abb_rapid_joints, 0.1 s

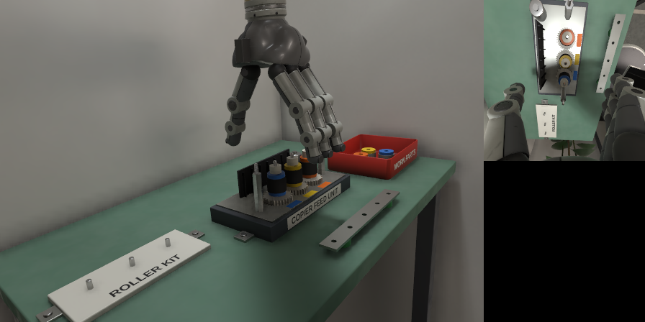R joints -36 38 -56 98 14 74 116, 611 -38 137, 0 0 -100, -98 -22 0, 152, tips 0 -89 177, 30 93 177, 0 89 178, -30 91 178. Torso joints 686. Camera 180 319 276, 79 -54 -30, -58 -81 -9
MoveAbsJ [-36.4,38.1,-55.7,98.0,14.1,74.5,116.3], vmax, fine, tool0;
g_MoveTo 152.3;
Set_thumb [0.0,-88.8,177.4];
Set_index [30.3,92.9,177.5];
Set_middle [0.0,89.5,178.1];
Set_ring [-30.3,91.3,177.6];
Set_torso [686.4];

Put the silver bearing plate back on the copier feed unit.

MoveAbsJ [-36.5,37.8,-55.8,98.4,14.0,74.3,116.2], vmax, fine, tool0;
Set_thumb [0.0,-88.6,175.9];
Set_index [30.3,86.0,178.1];
Set_middle [0.0,85.6,177.9];
Set_ring [-30.3,86.4,177.7];
